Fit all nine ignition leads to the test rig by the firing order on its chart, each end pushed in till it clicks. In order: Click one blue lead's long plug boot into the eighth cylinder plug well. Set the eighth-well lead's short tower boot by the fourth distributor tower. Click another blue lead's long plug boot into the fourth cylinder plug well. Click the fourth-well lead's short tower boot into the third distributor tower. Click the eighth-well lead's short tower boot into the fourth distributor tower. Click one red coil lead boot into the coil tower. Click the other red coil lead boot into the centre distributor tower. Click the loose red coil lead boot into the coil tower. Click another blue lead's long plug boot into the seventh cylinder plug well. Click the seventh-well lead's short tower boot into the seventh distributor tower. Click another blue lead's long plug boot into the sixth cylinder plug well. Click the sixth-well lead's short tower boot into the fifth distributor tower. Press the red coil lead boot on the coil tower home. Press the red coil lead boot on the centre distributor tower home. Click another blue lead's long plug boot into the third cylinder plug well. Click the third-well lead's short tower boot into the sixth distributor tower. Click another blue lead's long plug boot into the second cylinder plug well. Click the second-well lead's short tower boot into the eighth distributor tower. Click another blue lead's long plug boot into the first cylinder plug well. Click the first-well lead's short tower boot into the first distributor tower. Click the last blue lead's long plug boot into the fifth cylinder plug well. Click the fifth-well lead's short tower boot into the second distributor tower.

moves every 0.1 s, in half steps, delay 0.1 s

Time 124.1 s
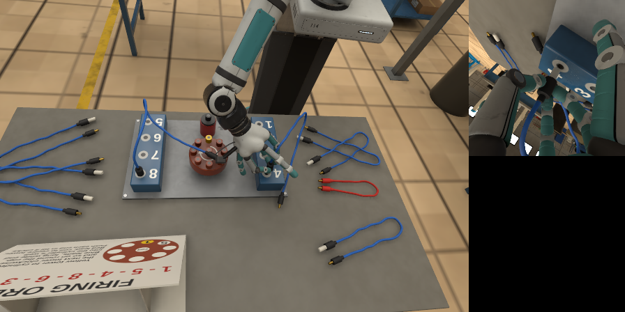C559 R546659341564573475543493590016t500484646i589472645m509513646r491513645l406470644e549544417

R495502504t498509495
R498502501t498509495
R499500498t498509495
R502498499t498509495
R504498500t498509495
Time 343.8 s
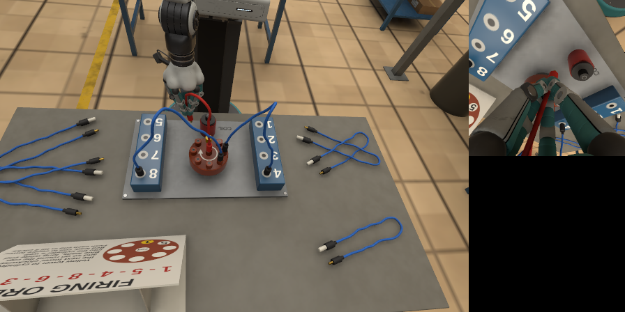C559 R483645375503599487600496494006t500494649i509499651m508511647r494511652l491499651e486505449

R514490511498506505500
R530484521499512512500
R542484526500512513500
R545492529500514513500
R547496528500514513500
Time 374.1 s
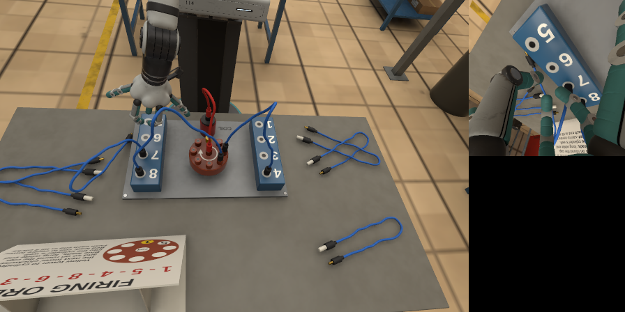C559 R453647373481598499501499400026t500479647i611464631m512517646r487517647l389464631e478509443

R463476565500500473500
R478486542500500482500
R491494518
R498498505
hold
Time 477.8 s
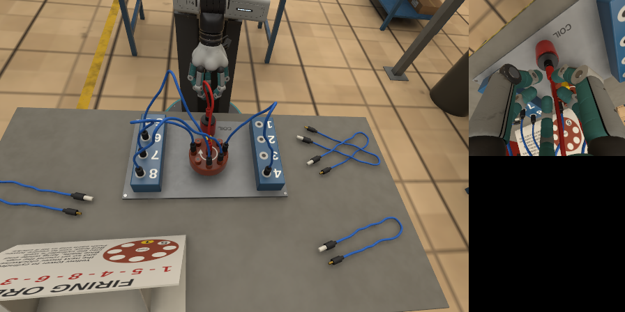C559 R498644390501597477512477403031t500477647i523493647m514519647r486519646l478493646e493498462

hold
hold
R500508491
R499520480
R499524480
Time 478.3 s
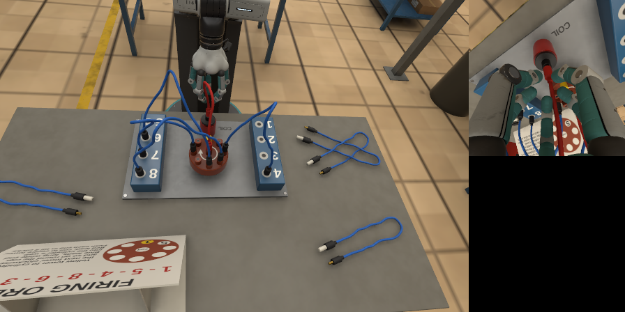C559 R499646388501597477512477403031t500477647i523493647m514519647r486519646l478493646e493500459

R500522487
R500518491
R498516496
R497508499
R498502501
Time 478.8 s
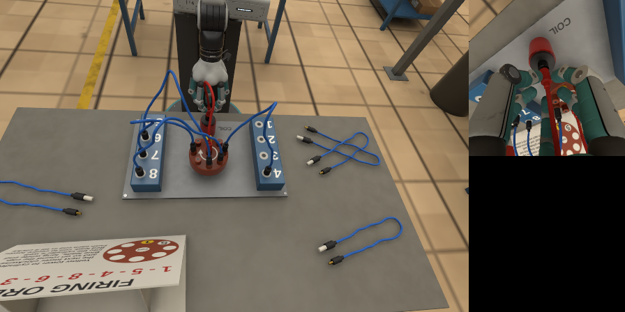C559 R499651385502597477512477403031t500477647i523493647m514519647r486519646l478493646e493503452

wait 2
Rt500502500i498501500m499499500r501499500l501501500
Rt500505500i495502500m497496500r503496500l504502500
Rt500505500i495502500
Rt500505500i494502500m497496500r503496500l505501500
Rt500505500i494502500m497496500r503496500l505501500
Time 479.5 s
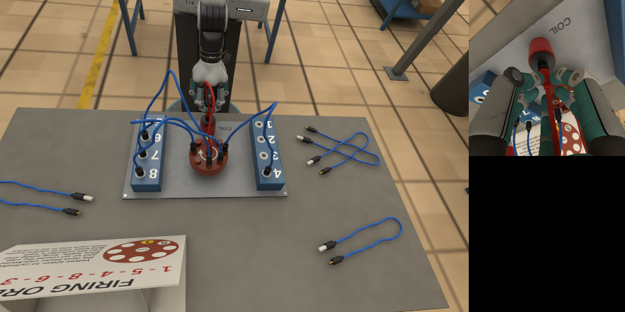C559 R499651385502597477512477403021t500482647i518495647m511515647r489516647l482494647e493503452

Rt500505500i494502500m497496500r503496500l505501500
Rt500505500i494502499m497495500r503496500l505502500
Rt500505500i494502499m496495500r503496500l505502500
Rt500505500i494502500m496495500r503496500l505502500
Rt500506500i494502500m496495500r503495500l506502500
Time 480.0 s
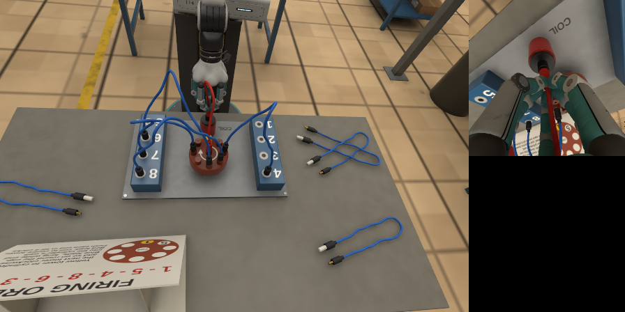C559 R499651385502597477512477403009t500488647i511497647m507510648r492511647l487496647e493503452

Rt500501499i499500499m499498499r504495499l506502499
Rt500502499i497500498m498497498r504495500l507502501
Rt500511494i484504492m491487491r508489492l513504492
Rt500518490i475508486m485480485r513482485l521507484
Rt500523485i468510477m480474477r517476477l529509475
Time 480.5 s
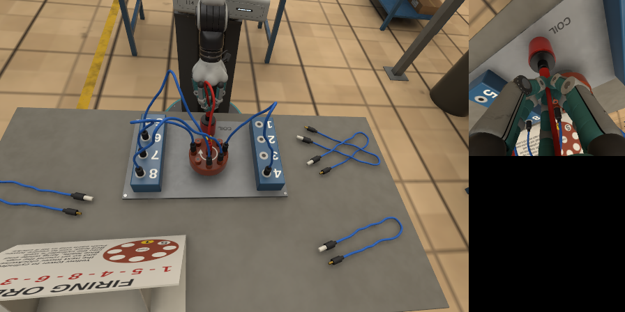C559 R499651385502597477512477403005t500490648i510497648m507509648r494509648l490497649e493503453

R499504503t500520488i472509480m483476480r517478480l527508479
R496508502t500521486i470509477m482474477r519476477l529508477
R496512502
R496516502
R499518503
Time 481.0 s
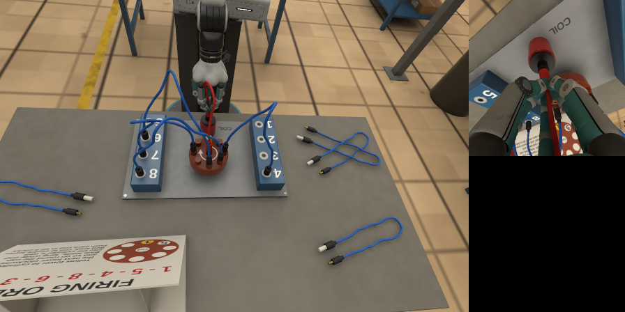C559 R499651385502597477512477404004t500492647i508498648m506509648r493510648l490497648e493503452

R496520502
R496518502
hold
hold
R496514502
R496510502
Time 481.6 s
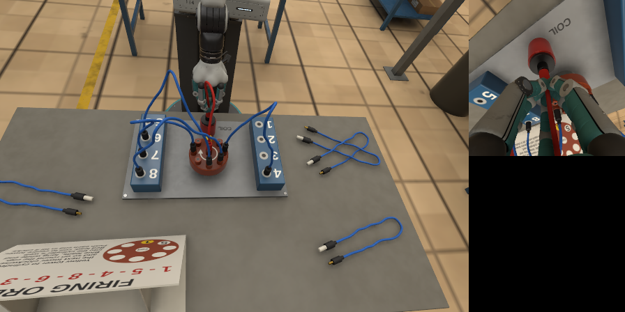C559 R499652386502597476512476404004t500492647i508499648m506509648r492510648l490497648e494503451

R496506502
R496502502
R496498502
R496496500
hold
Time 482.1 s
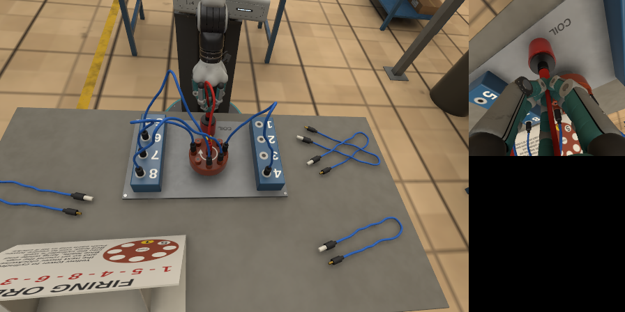C559 R499651386502597477512477403004t500492647i508498648m506509648r492509648l490497648e493503452

R498496501t500519488i473508480m483476480r517477480l526508480
Rt500520486i470509477m482474477r519475477l529509477
Rt500518489i473508481m484477481r517478481l526508481
Rt500515491i477507485m486480485r514481485l522507485
Rt500516490i476507484m486479483r515480483l523507484
Rt500514491i479506485m487482485r513483485l520506485
Rt500502496i493502493m495493492r506493492l508502492
Rt500489499i508497497m505506497r497505497l493497497
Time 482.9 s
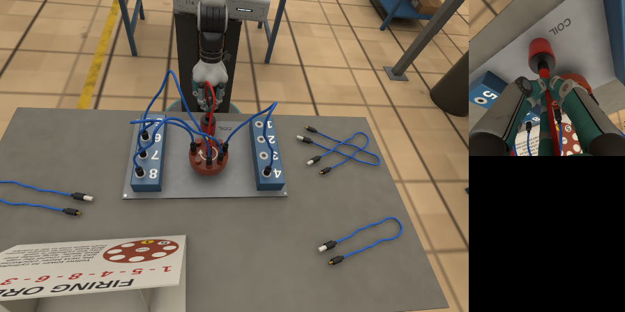C559 R499651385502597477512477403005t500491647i508498648m505509647r492509648l489497647e493503452

Rt500485500i514495499m508510499r494510499l488496499
Rt500486501i515495500m509512501r493511500l487496501
R497498504t500493500i510496501m506508501r495507501l491497501
Rt500499500i504499501m502503501r498503501l497499501
hold
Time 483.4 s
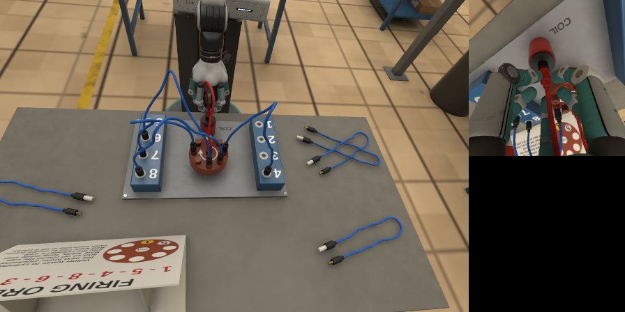C559 R499651385502597477512477403032t500476646i523493646m514520646r486519646l477492646e493503452

hold
Ri499500500
R498492505r501499500
R498480510
R498470519
R497468530
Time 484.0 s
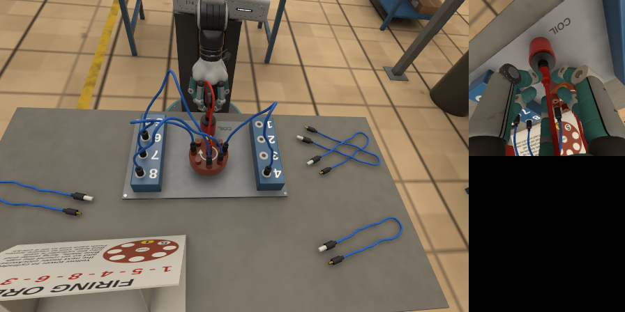C559 R499648387502597477512477403031t500476647i522493647m514519647r486519647l477492647e493501456

R497468539
R499468547
R499474538
R498488519
hold
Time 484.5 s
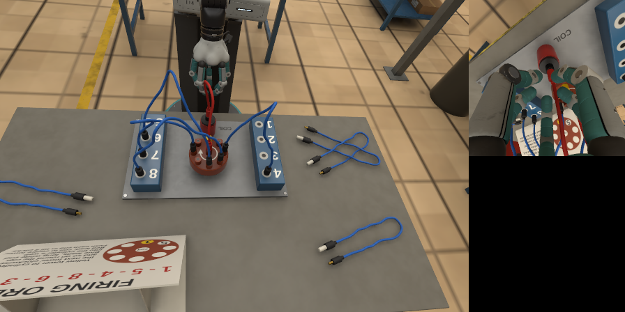C559 R499641396502597477512477404031t500476647i522493647m514519647r486519647l477492647e492496468

hold
hold
R496498502
R499498503
R516496501496498506500
R534496501493496512500
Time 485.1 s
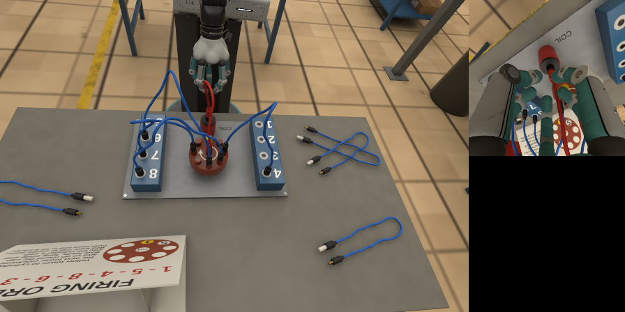C559 R499641396501597477513477404031t500476647i522493647m514519647r486519647l477492647e493496469

R543496501490496516500
R542494495488494517500
R538494486488494517500
R534494479486496518500
R533494477486496518500
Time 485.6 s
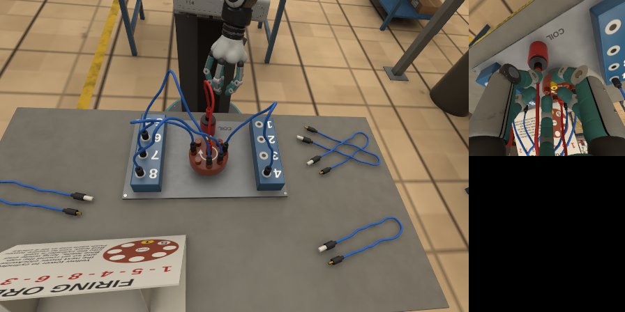C559 R510640394487594467522470407031t500476647i522493647m514519647r486519647l477492647e500497468

R534494479487494520500
R528494466485492523500
R517492429477490531500
R503494410476490532500
R490498420484494521500
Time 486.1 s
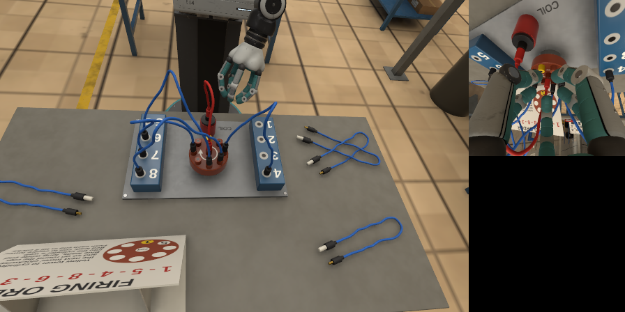C559 R517638380469581451537463415031t500476647i522493647m514519647r486519647l477493647e510503458

R479500439492498511500
R471502450
R471506454
R472506456
R473504464
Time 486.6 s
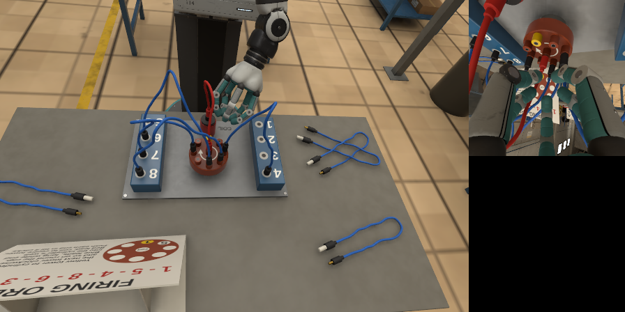C559 R511639363464576446541461417031t500476647i522493647m514519647r486519647l477493647e510508448

R485500483
hold
hold
hold
hold
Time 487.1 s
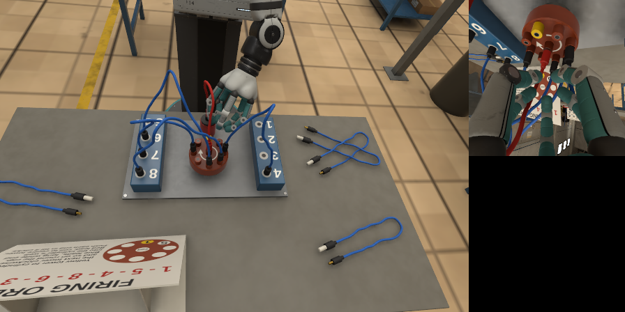C559 R509640359464576446541461417031t500476647i522493647m514519647r486519647l477493647e509508447

hold
hold
R491510495
R485522487
R483524484
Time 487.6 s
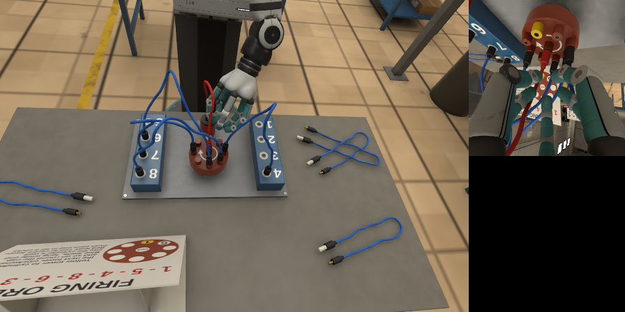C559 R508642359464576446541461417031t500476647i522493647m514519647r486519647l477493647e509510444

R481524485
R482524486m500499500
R482526486
R481526485m502498500
R480526487
